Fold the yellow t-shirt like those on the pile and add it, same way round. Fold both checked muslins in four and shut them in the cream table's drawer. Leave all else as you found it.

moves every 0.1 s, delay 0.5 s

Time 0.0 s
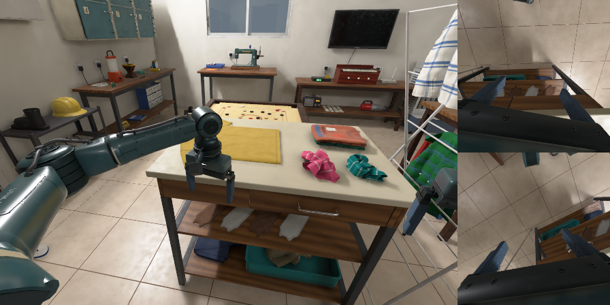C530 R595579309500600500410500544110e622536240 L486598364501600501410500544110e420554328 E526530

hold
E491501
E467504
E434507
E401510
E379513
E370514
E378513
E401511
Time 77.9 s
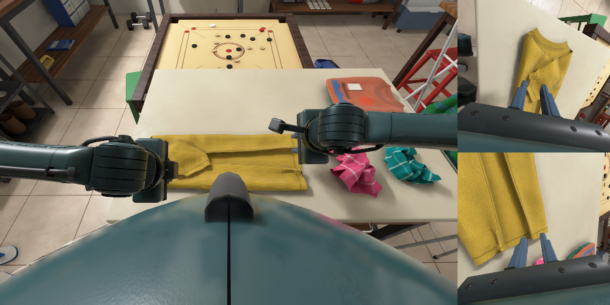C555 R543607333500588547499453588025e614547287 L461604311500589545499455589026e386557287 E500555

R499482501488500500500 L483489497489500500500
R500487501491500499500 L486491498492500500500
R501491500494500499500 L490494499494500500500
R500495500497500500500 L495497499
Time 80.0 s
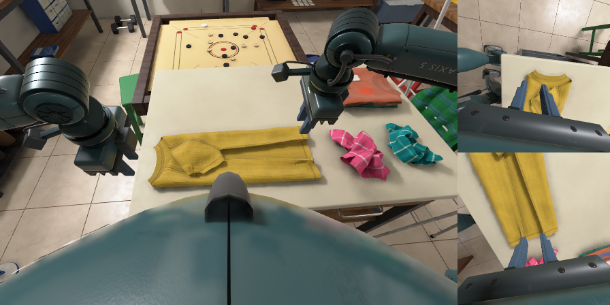C555 R542593334500599514499486599025e609538293 L447595308500599514500486599026e375546277 E500555

B496520487
B497515490
B498509494
hold
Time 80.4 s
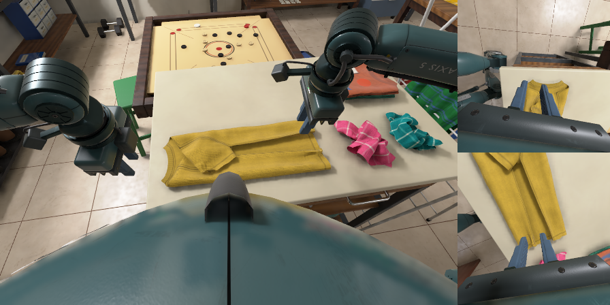C555 R542593334500599514499486599025e609538293 L447595308500599514500486599026e376546277 E500555

hold
hold
hold
hold
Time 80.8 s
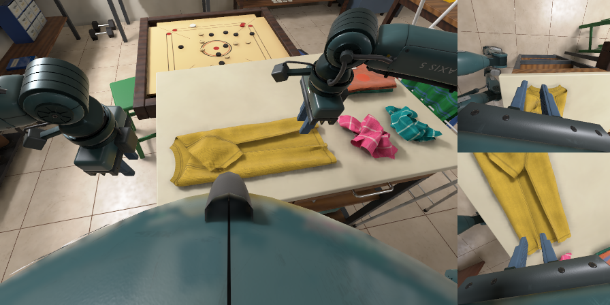C555 R542593334500599514499486599025e609538293 L447595308500599514500486599026e376546277 E500555

R495500498500496500524 L501500503500503500522
R489501496500492499500 L502500506499506501500
R482501495500488498500 L502500509499509501500
R479501494501485498500 L502500512499511501500
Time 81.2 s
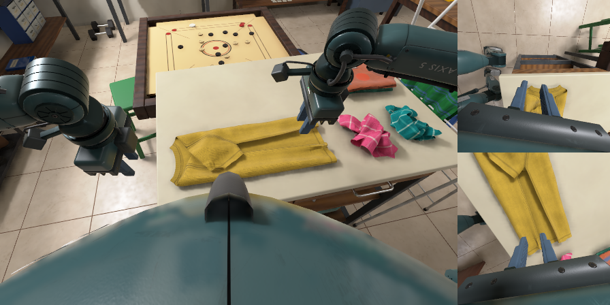C555 R542593334500599514499486599025e609538293 L447595308500599514500486599026e376546277 E500555

R477501493501484498500 L503500513499512501500
R477501492500484498500 L503500512499512501500
R477501493500484498500 L503500512499511501500
R477501493500484498500 L503500513499512501500
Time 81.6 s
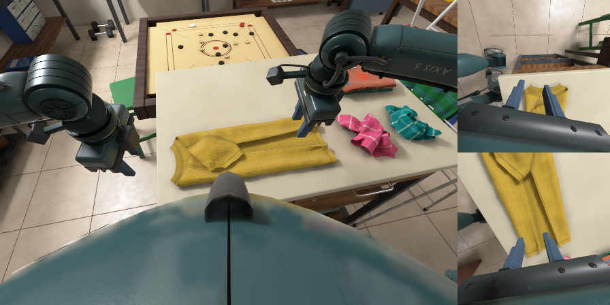C555 R538593333500599514488486598047e606538295 L447595311500599513508487599046e376546278 E500555

R478501493500484498500 L503500513499512502500
R478501493501484498500 L503500512499512502500
R477501493501484498500 L503500512498512501500
R477501493500484498500 L502500512498512501500
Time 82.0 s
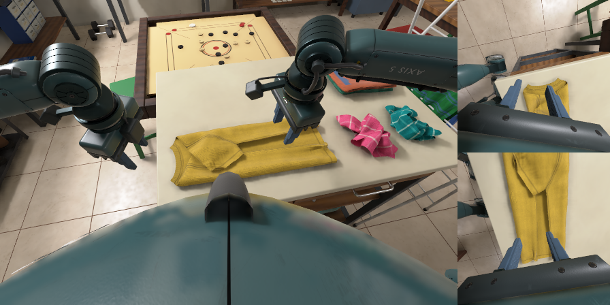C555 R527593330499599515463486592049e600538301 L449595316501599511526489596048e379546282 E500555

R477501493500484498500 L502500513499511501500
R478501493500484499500 L503500513499511501500
R478501493500484499500 L503500512499512501500
R477502493501484498500 L503500512499512501500
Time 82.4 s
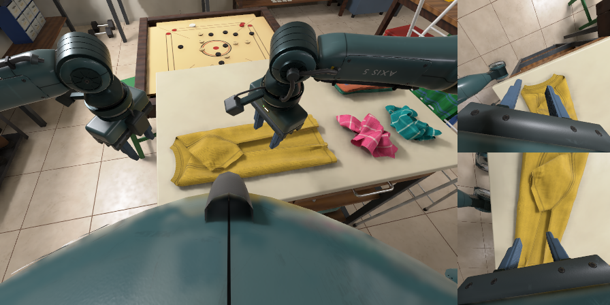C555 R517594326499599516441487580049e592538306 L450595322500600509544492589048e382546285 E500555

R477501493501484498500 L503500512499512501500
R477501493500484498500 L503500512499512502500
R477502493500484498500 L504502512499512501500
R476504493501484497500 L504504512499512500500
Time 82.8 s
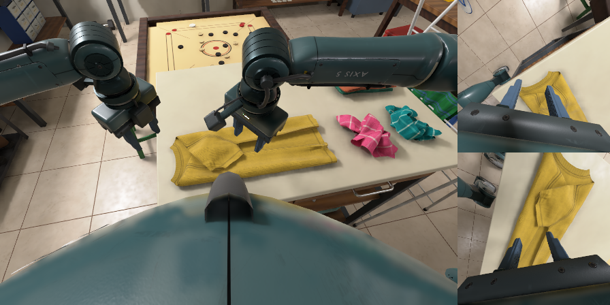C555 R507594323498599515423489563049e583538309 L451595328500600507560494580048e385546289 E500555

R476507493501484497500 L506506511500513499500
R476508493501484496500 L507508510500513498500
R476509494501484496500 L508509509500513498500
R476509494501484496500 L508509509500514498500
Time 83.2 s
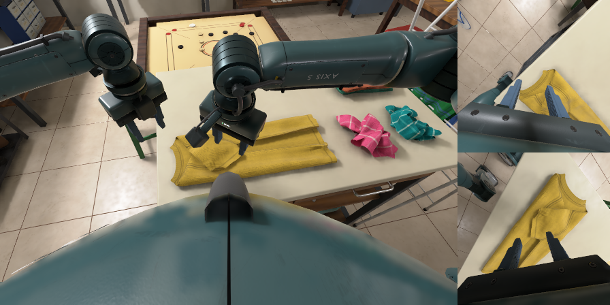C555 R497595320497599515409491542049e573538312 L452595333499600505574497568048e388546292 E500555

R476509493500485496500 L508509509500514499500e507500506
R475509493500485496500 L508509509499513499500
R475509494501484496500 L507509510499513498500
R476510494501485496500 L507510509500513498500
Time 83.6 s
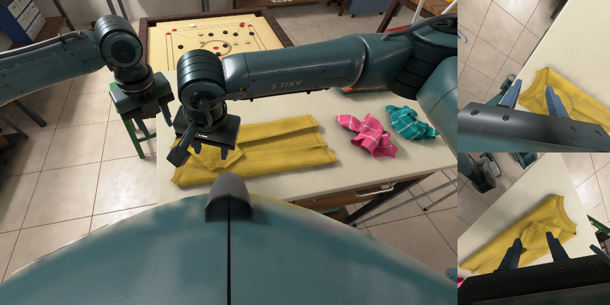C555 R486598317500599517402497518049e561539314 L455598338502600504586496552048e391547295 E500555

R479514495501488497500 L506514507500511499500
R482519496501491498500 L504518505500508499500
R487519497 L502518503
R493516498500499500500 L501514500
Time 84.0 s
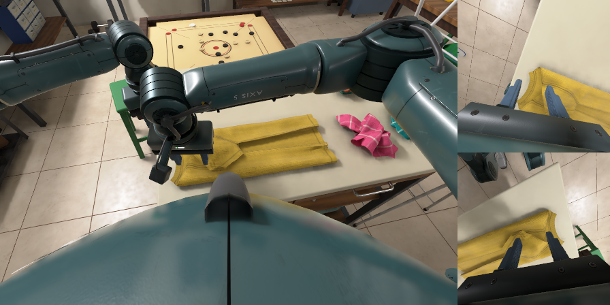C555 R475602315502598517400503494049e548539314 L459602342505600502594495532048e395548297 E500555

R497509499 L501508499500500500500
hold
hold
hold
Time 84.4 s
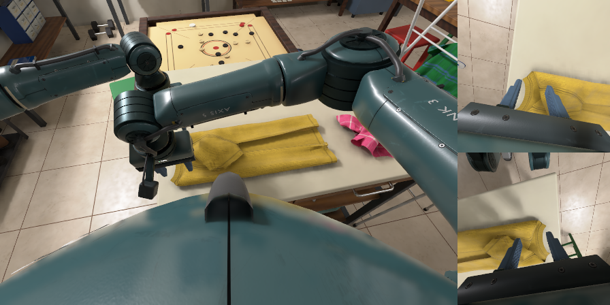C555 R467610313504598519402507480049e538543312 L461609344507600501598493520048e397551298 E500555

hold
R500503500 L500503500
R500507500 L499507500
R500511500 L499511499
R500513500 L499513499
R500514500 L500515499
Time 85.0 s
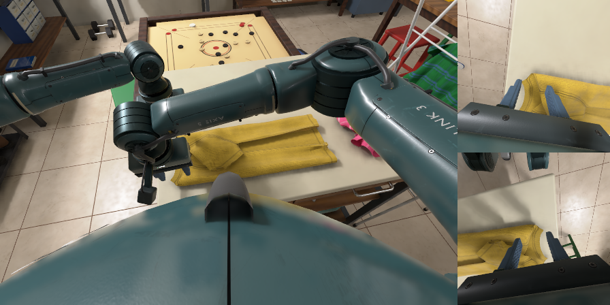C555 R466612312503598519402507480049e537544312 L461612344507600501598493520048e397552298 E500555

R500514500 L500514499
R500511500 L499511499
R500507500 L499507499
R500503500 L500504500
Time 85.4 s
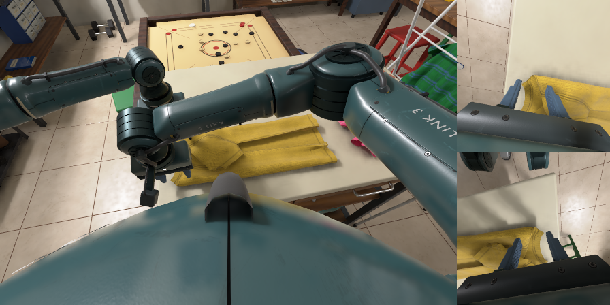C555 R466617312503598519402507480049e537546311 L461616344507600501598493521048e397554298 E500555

L500502500
hold
hold
hold
